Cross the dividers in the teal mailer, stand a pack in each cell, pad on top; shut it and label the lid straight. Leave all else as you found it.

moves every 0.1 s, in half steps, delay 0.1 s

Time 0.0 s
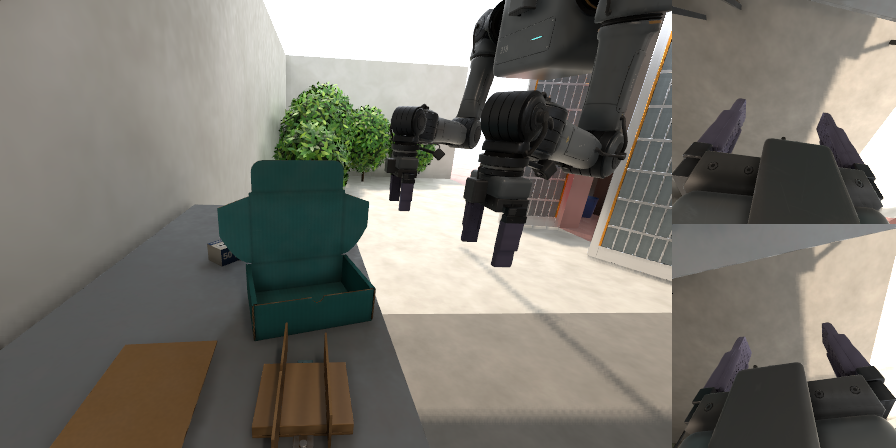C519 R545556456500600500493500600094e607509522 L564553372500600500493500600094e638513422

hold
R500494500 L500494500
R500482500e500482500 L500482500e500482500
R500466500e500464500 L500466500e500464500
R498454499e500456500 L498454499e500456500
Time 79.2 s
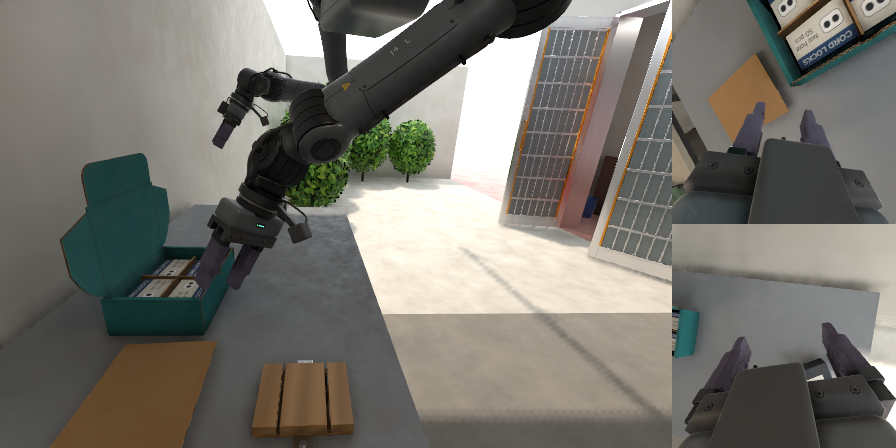C519 R408525499451585480463500593094e502480570 L457565355454587483557543569048e551459353

L548502412474550516491
L544512421472552517500
L533530438472550517500
L523552460475544515500
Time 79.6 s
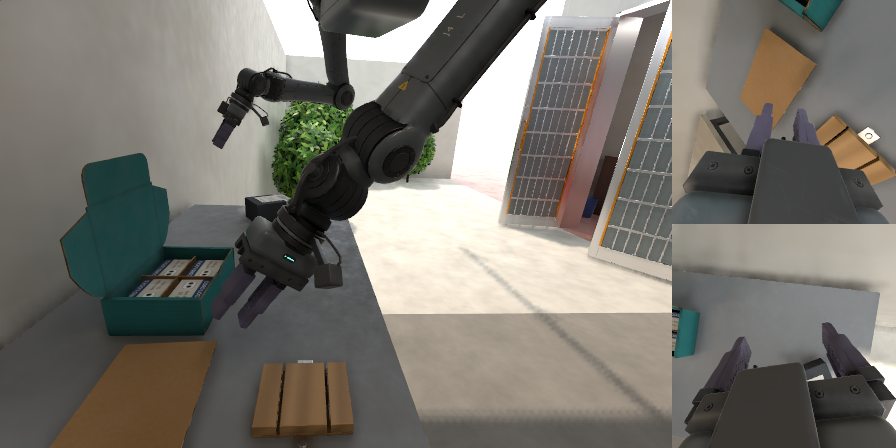C519 R408525499451585480463500593094e502480570 L467565336438578486571562533030e555450347

L510550482483532510500
L502526497
hold
hold
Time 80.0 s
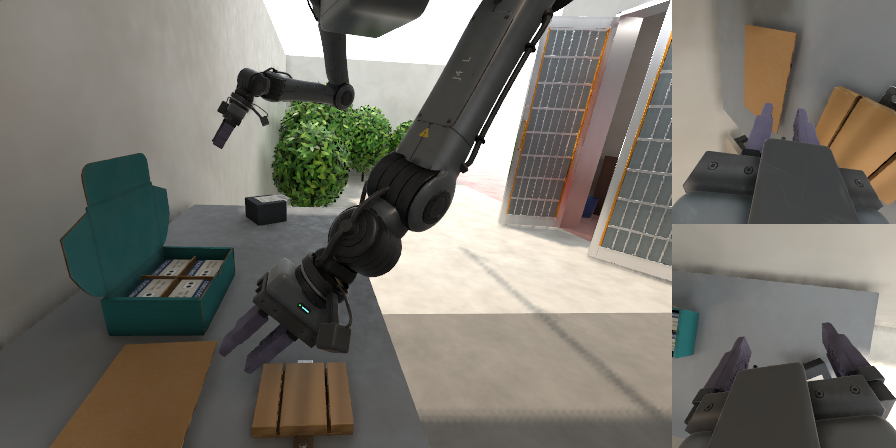C519 R408525500451585481463500593094e502480571 L470574330430571492571570507030e552457351

hold
L484516499
L469530496
L461538497
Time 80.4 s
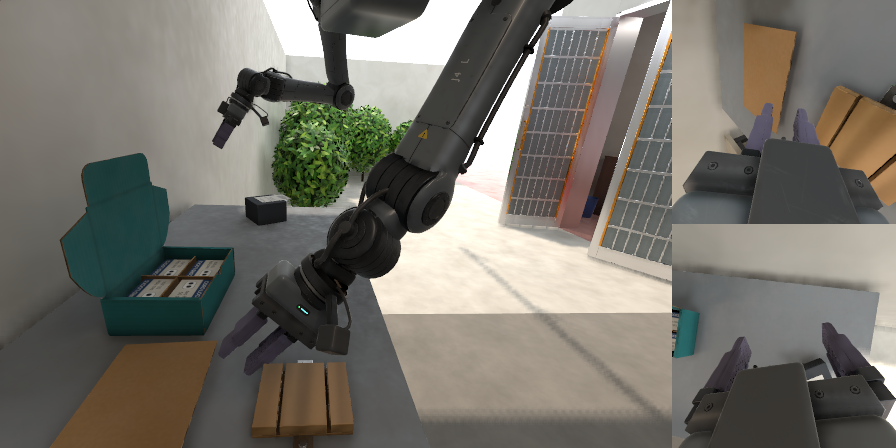C519 R408525499451585480463500593094e502480571 L468576329430571492571570508030e548461353

L463538497
L466534496
L469528496502500501500
L473520496
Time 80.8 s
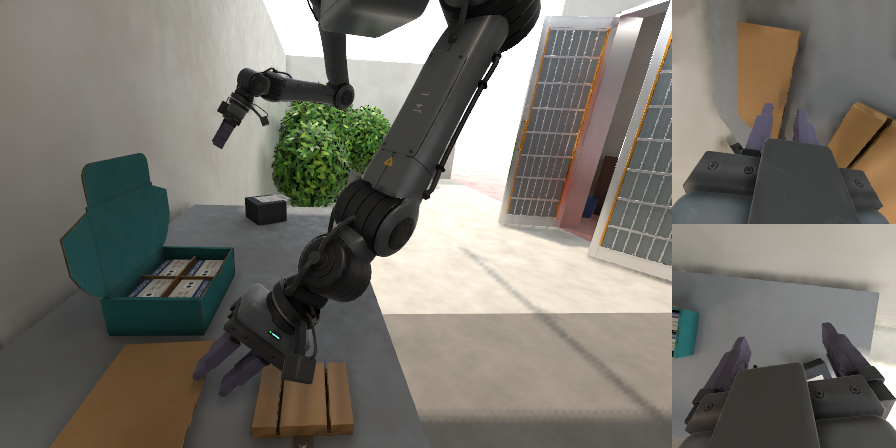C519 R408525500451585481463500593094e502480571 L461583329430571492570570508030e541467357

L478512497
L481506496
L482502498
hold
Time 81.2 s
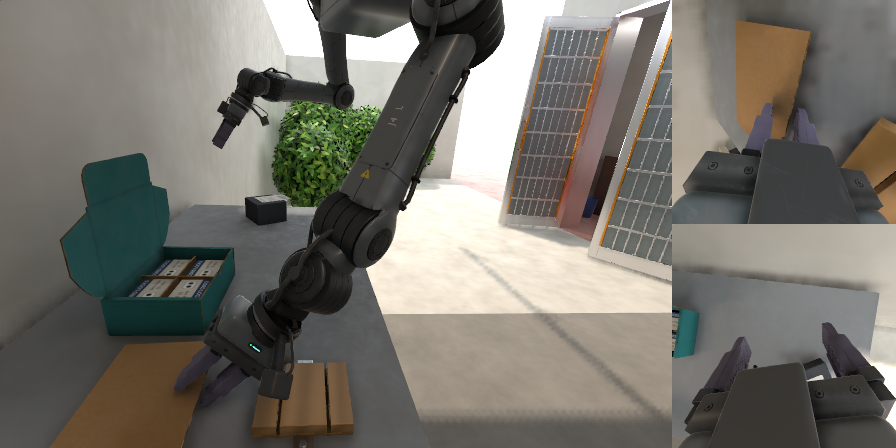C519 R408525500451585481463500593094e502480571 L456586328430571493570571508030e534471360

hold
hold
L500500500500498500486
hold
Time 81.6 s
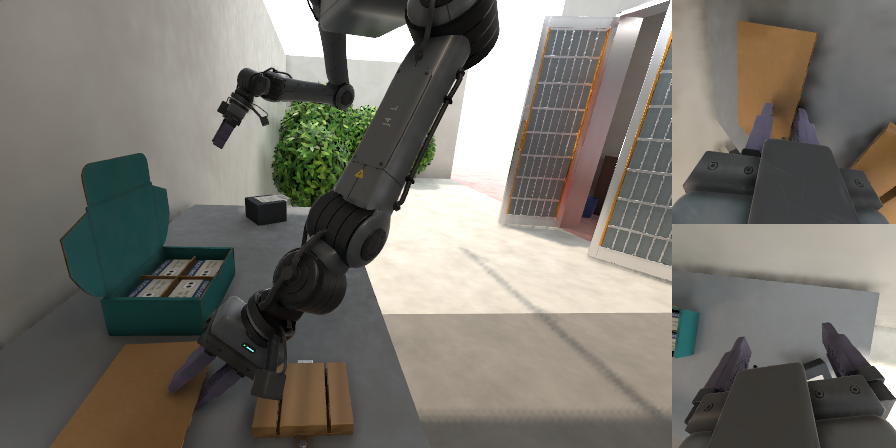C519 R408525499451585481463500593094e502480571 L455586328430571493570571508030e533471360

hold
hold
hold
hold
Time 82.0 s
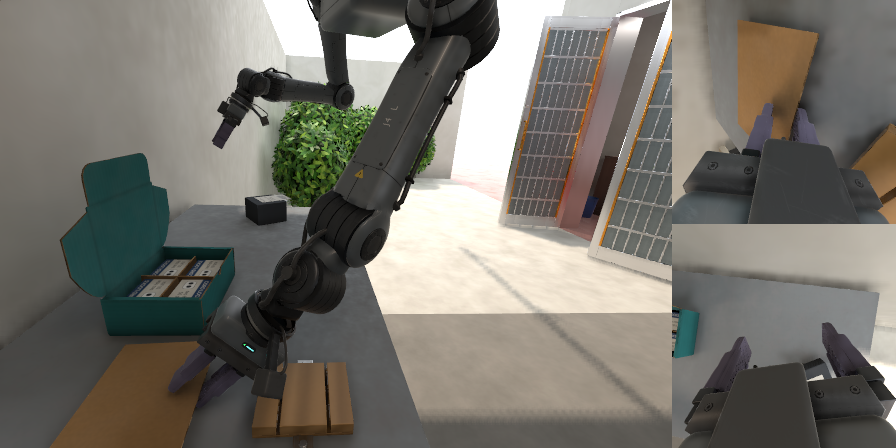C519 R408525499451585481463500593094e502480571 L454586328430571492570571509023e533471360

hold
hold
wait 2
L498488499500500500495
L496474499500500500492
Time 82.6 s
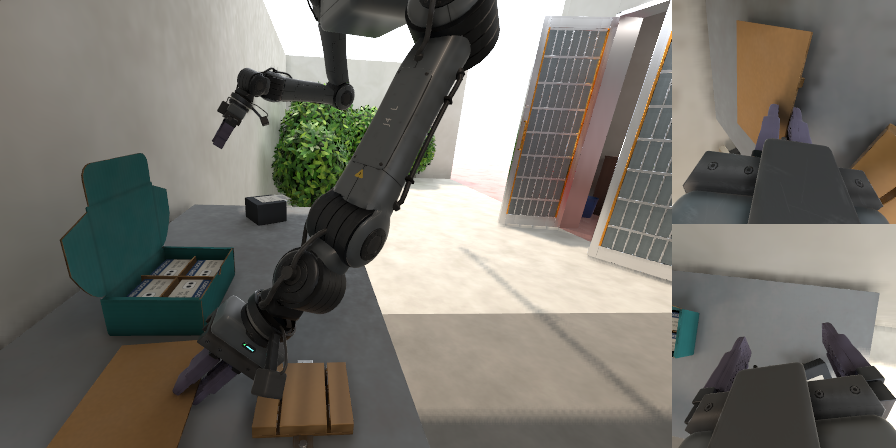C519 R408525500451585481463500593094e502480571 L454585328430571492570571509016e534471360

L495466497498500499493
L492466497500500500484
L491466499
L488464499
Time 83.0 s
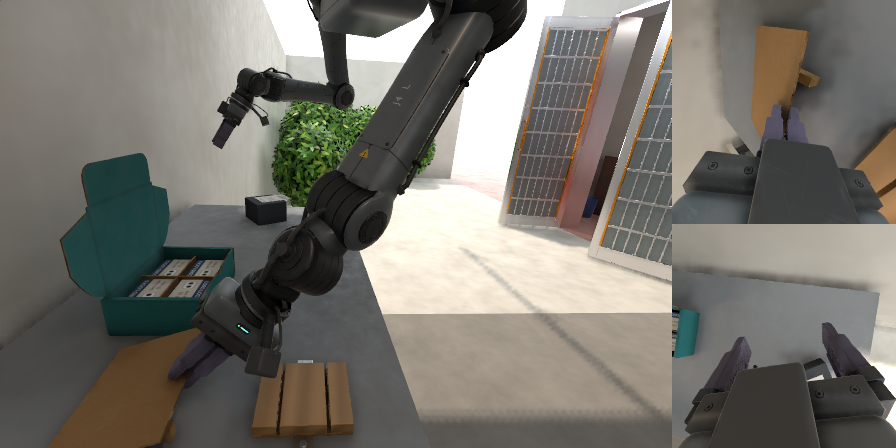C519 R408525499451585480463500593094e502480570 L453579328430571492570571509009e538467356

L487460498
L484456499
L486456500
L488454499
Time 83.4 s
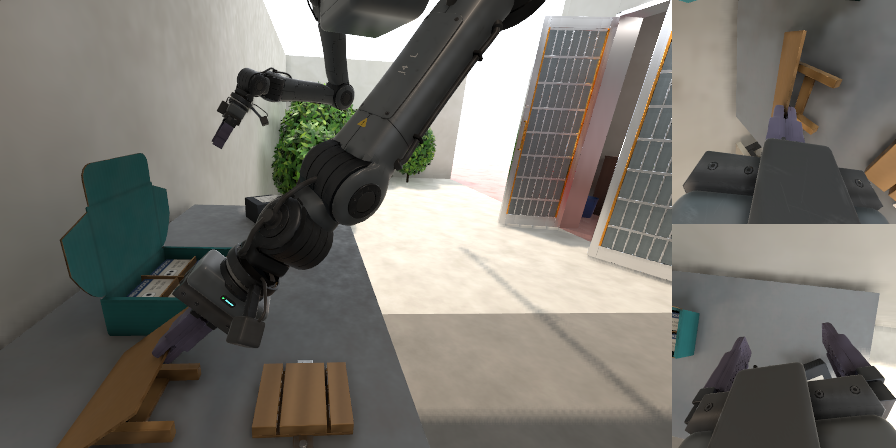C519 R408525499451585480463500593094e502480570 L449568327429570492570571509002e542459350

L487444498
L484434501
L488424518500502500500
L491420542
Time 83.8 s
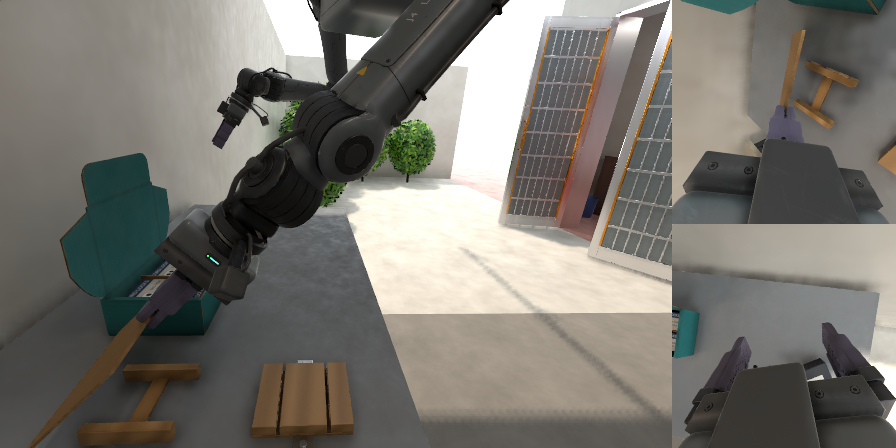C519 R408525499451585480463500593094e502480570 L446556328430571492570571509002e545452346

L489438570500504500500
L485466594
L483490607
L483500610500504500500
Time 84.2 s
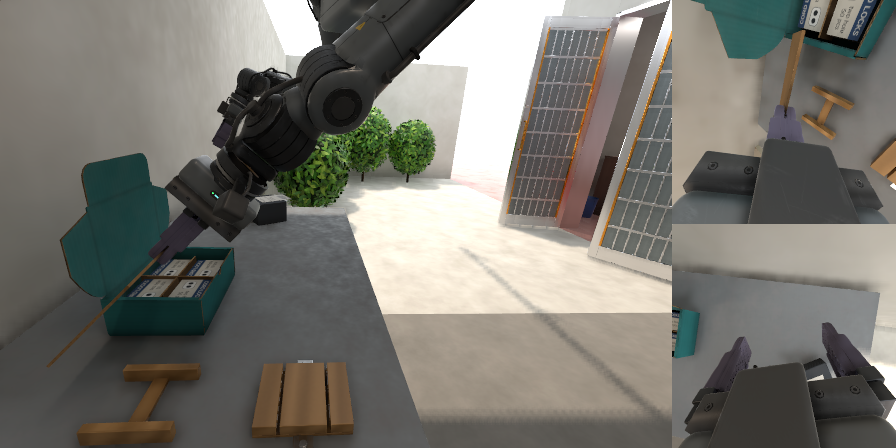C519 R408525500451585481463500593094e502480571 L443545348430571493571570507002e549446343

L484502608e493534517
L483502607502504501500
L483502607
L483504607499502502500
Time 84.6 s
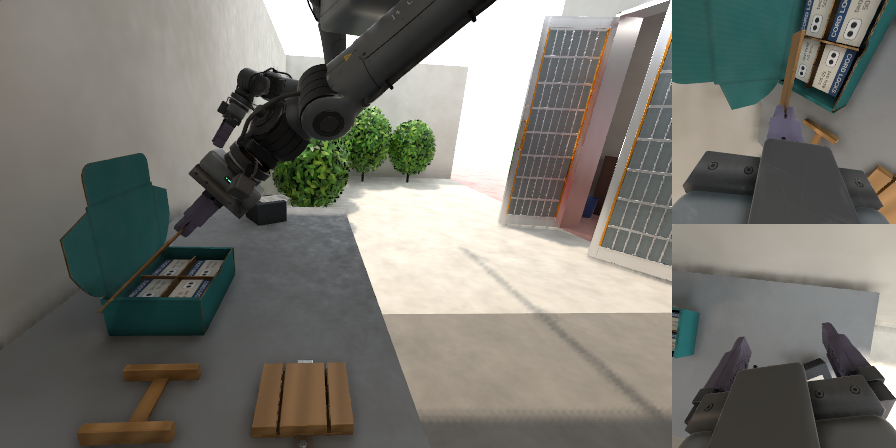C519 R408525499451585481463500593094e502480570 L440545368430571495571571506002e548452346

L485504596
L487502579500502500500
L494500544
L498500513
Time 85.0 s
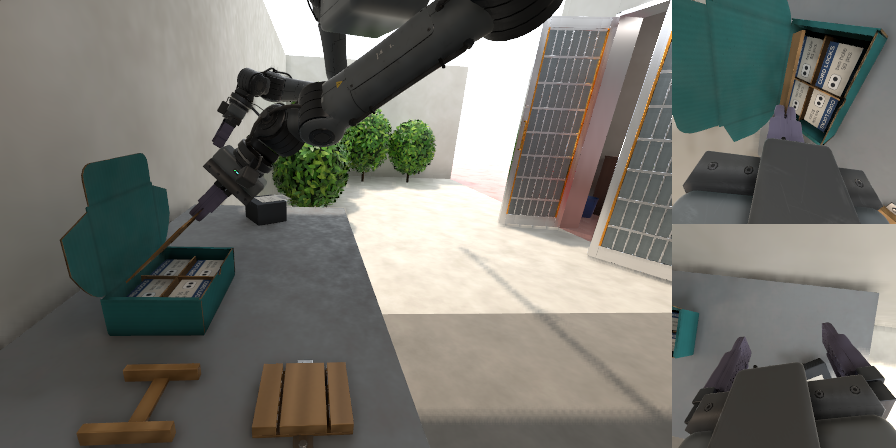C519 R408525500451585481463500593094e502480570 L437546388429571496571571505002e546462353

hold
hold
L485514497
L472528495500502500500
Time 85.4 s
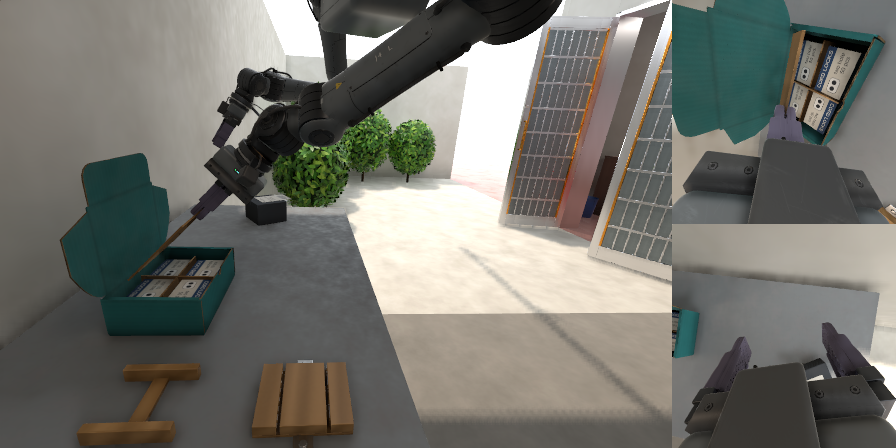C519 R408525499451585480463500593094e502480570 L436547388429571496571571504002e545464355

L472532498
L481528499
L488526499
L491526499500500500510
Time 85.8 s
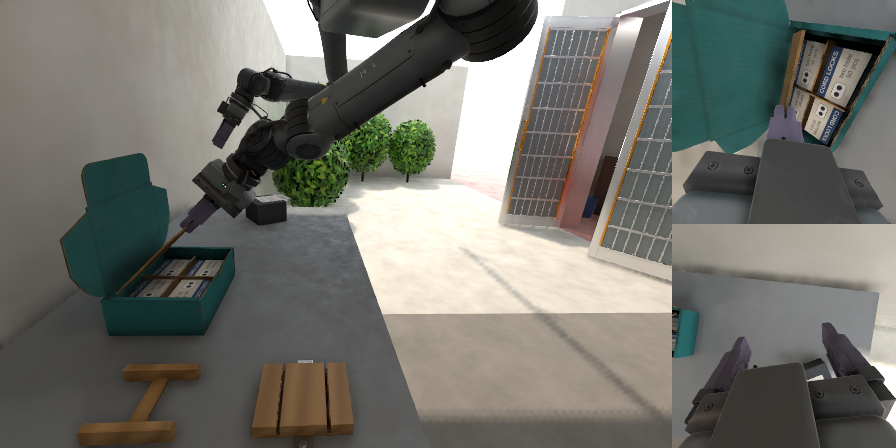C519 R408525499451585481463500593094e502480570 L432553387429571497571571504002e542467357

L503526499
L514526500500500500514
L522528500
L521532502499500497517
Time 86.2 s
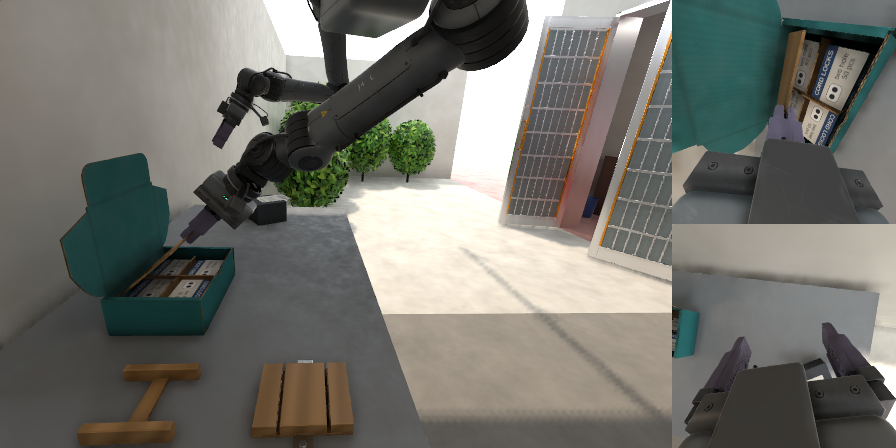C519 R408525499451585480463500593094e502480570 L433559387429570497570571504011e541470360

L513528502
L514530500
L516530501
L513530502500500500504
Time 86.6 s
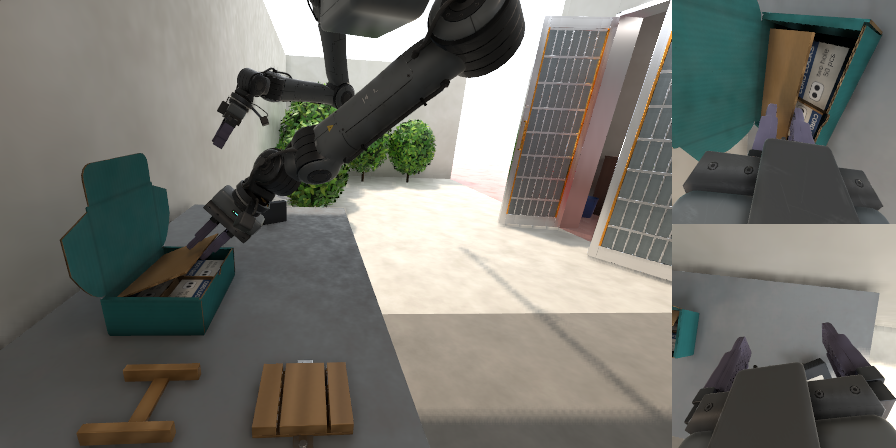C519 R408525499451585481463500593094e502480570 L436565388429571497571571504020e541472362

L510532500
L507528500
L503516499
L500506500
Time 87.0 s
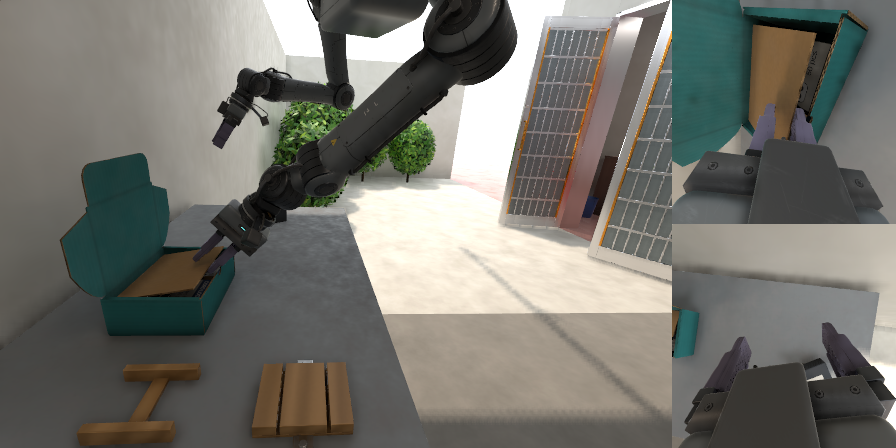C519 R408525500451585481463500593094e502480570 L438572388429571497571571504024e541474365

hold
hold
L507492500
L514486500
L519482501
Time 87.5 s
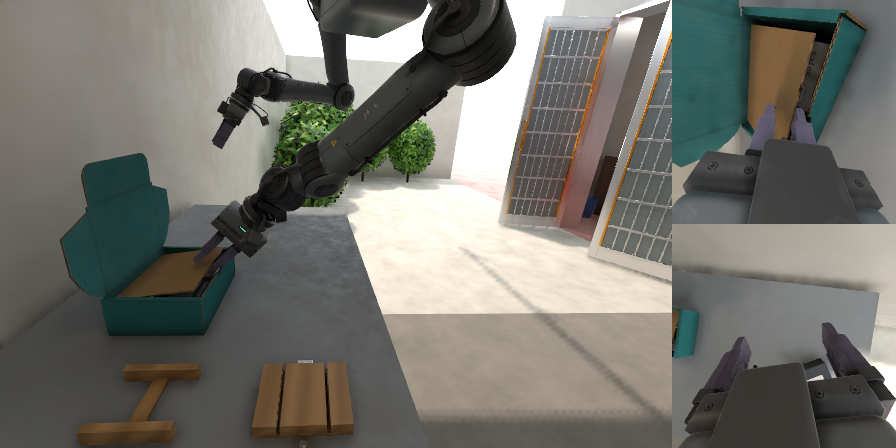C519 R408525500451585481463500593094e502480570 L438571388429571497571571504024e541474365

L520478499
L523474501501496498500
L527470499505490496500
L518474498512472489500
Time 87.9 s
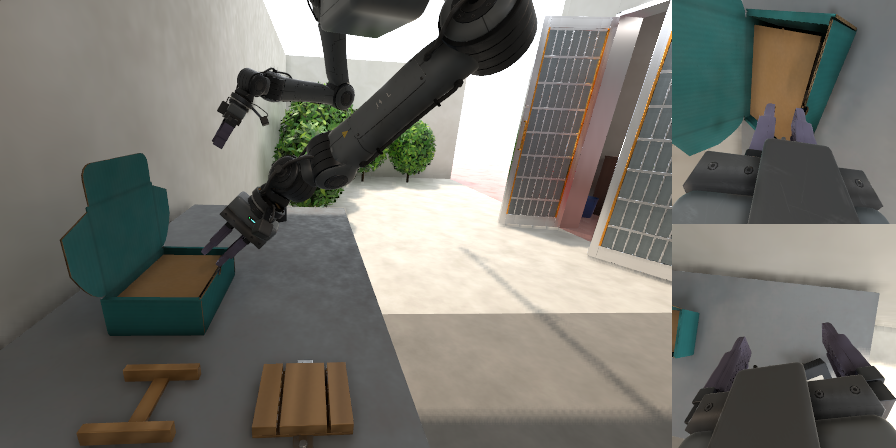C519 R408525499451585480463500593094e502480570 L443566388430571496571570505024e546470362

L507480493518456484503
L498484489524446480500
L498488482525444478507
L493492476525444478500
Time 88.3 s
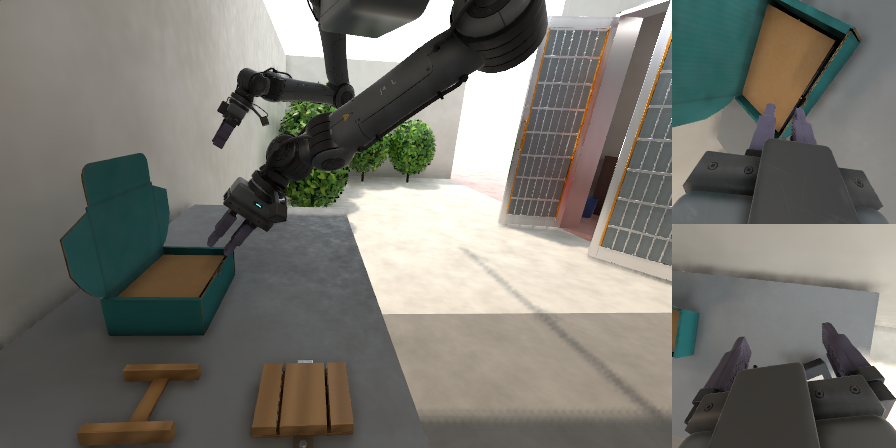C519 R408525500451585481463500593094e502480570 L446562386441580487573560535027e548470363

L489496473525444478505
L489498470525444478500
L488498468525444478500
L482496459526444476500
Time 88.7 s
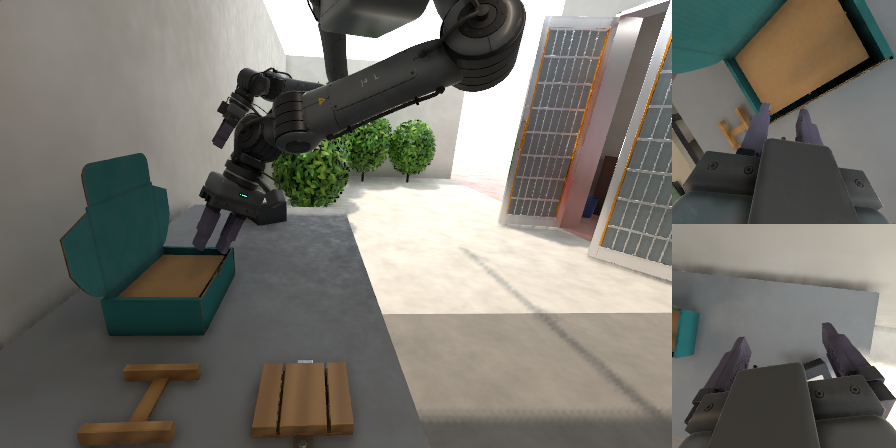C519 R408525499451585481463500593094e502480570 L444560380462591482557538572036e546476370

L477494453524442475500
L471492446523442477500
L470492445525444478500
L470492448524450480500
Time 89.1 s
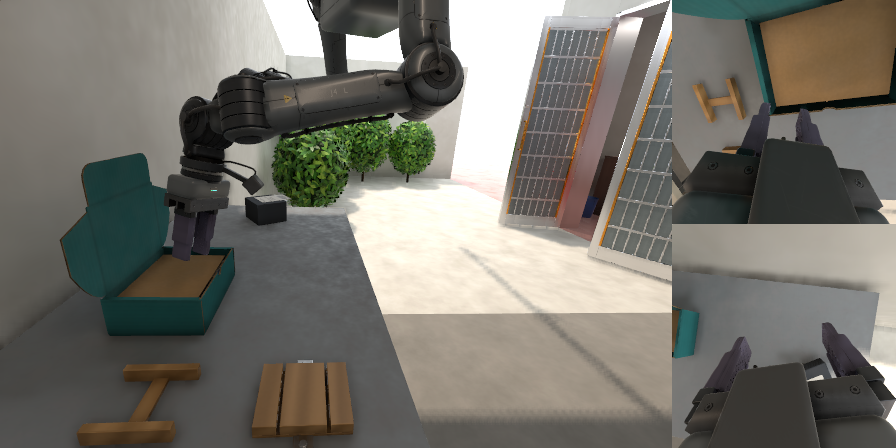C519 R408525500451585481463500593094e502480571 L439559370485598488524515596036e531488390

L472492456520458482500
L482494473510474490500
L494498491502492497500
hold
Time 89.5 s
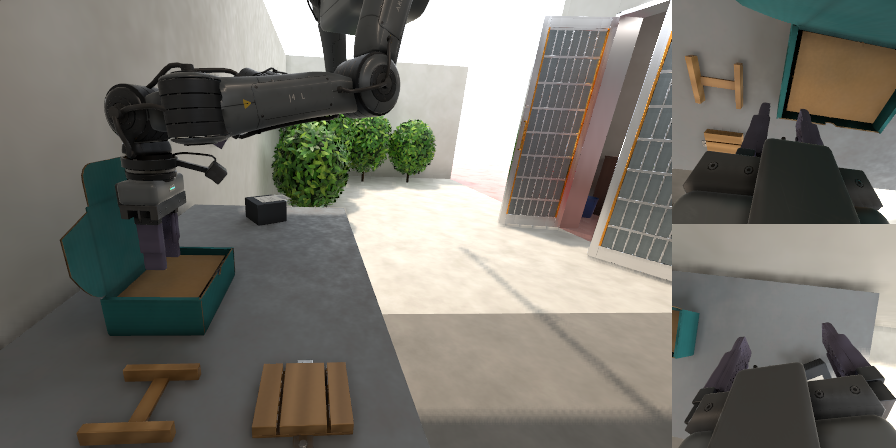C519 R408525499451585480463500593094e502480571 L434557361499600500495500600036e511488397

hold
L497498498
hold
L500512500
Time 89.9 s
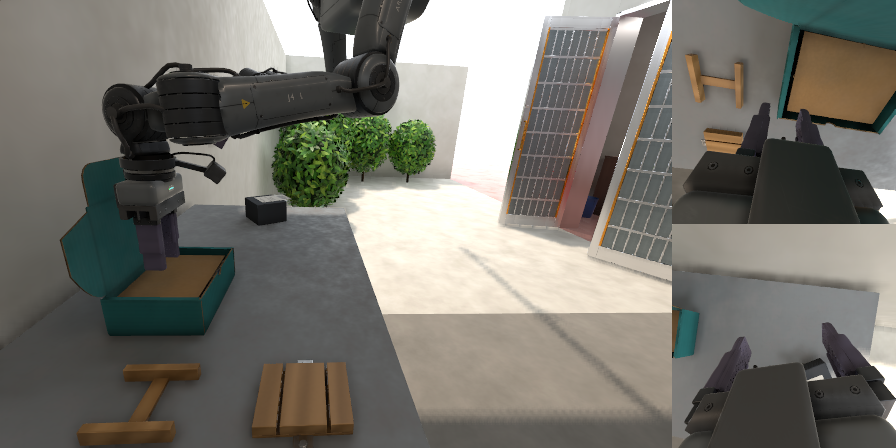C519 R408525499451585481463500593094e502480570 L434558361499600500495500600036e511488396

L500532500
L498546499
L498550499500498500500
L500546500
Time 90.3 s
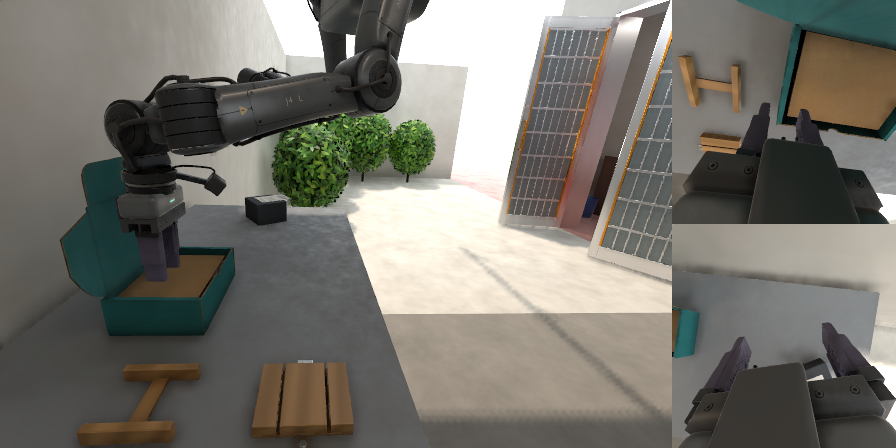C519 R408525499451585480463500593094e502480570 L434565361500600500495500600036e511487392

L501538498500500500500
L500534500
L500534500
L500526500
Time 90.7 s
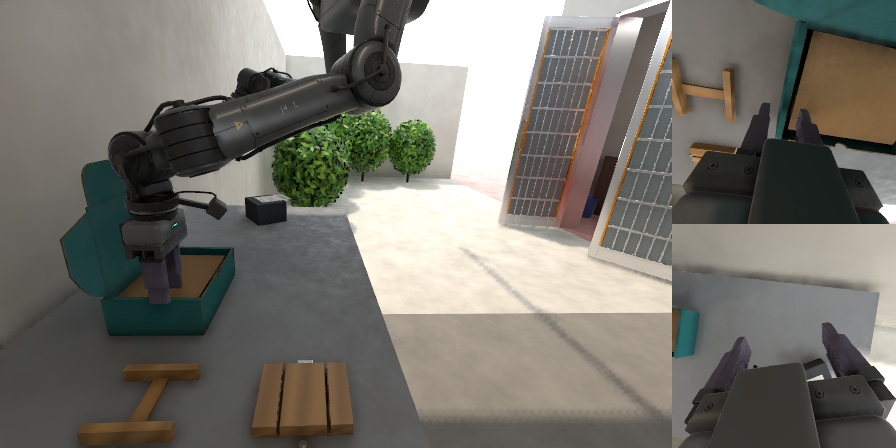C519 R408525499451585481463500593094e502480570 L434573361500600500494500600036e510486390

hold
L498502499
L500500500500500500471
hold
